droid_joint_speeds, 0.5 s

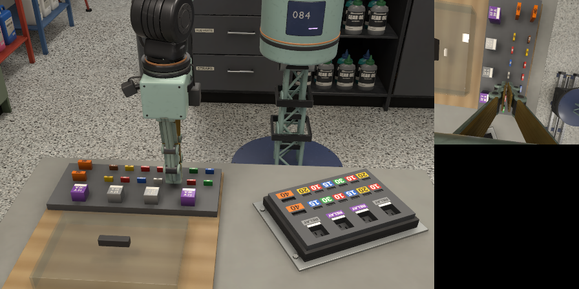R joints 21 65 73 0 42 -111, 923 -342 56, 0 0 -100, -100 0 0, 4. Torso joints 285. Base. Camera 1729 -198 659, -84 -5 -55, -6 100 0

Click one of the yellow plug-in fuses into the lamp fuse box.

[-0.14, -0.16, 0.20, 0.00, -0.04, 0.04, 1.00, 0.000, 0.000, 0.000, 0.000]
